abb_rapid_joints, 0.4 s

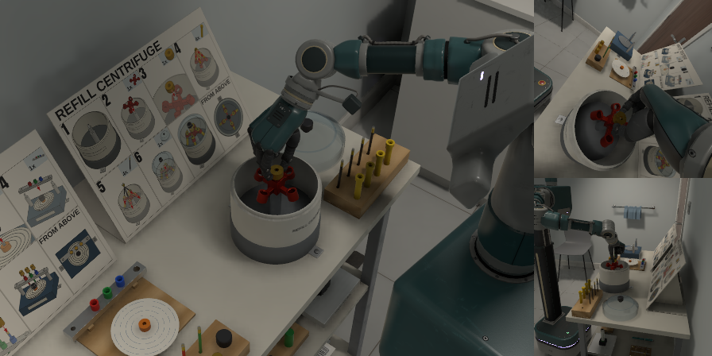R joints 79 50 -91 83 120 -61 -70, 552 -148 171, 1 3 -100, 0 100 3, 11, tips 16 28 124, 15 63 125, 7 45 63, -10 43 56, -22 42 51. Torso joints 751. Base. Camera -114 509 1169, 49 -47 -74, -68 -73 1
MoveAbsJ [78.7,49.8,-91.2,82.6,120.4,-60.8,-70.0], vmax, fine, tool0;
g_MoveTo 11.4;
Set_thumb [15.7,27.6,124.4];
Set_index [15.2,62.7,125.2];
Set_middle [7.0,45.2,62.8];
Set_ring [-10.3,42.9,55.8];
Set_little [-21.8,41.5,51.0];
Set_torso [751.2];
Set_base [0.0,0.0,0.0];

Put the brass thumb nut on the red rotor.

MoveAbsJ [79.5,49.5,-92.2,83.0,118.7,-60.6,-66.9], vmax, fine, tool0;
g_MoveTo 0.0;
Set_thumb [16.7,41.7,120.4];
Set_index [17.1,52.5,122.1];
Set_middle [6.9,44.9,63.3];
Set_ring [-10.5,43.2,55.6];
Set_little [-21.4,41.5,51.0];
Set_base [0.0,-0.2,0.0];
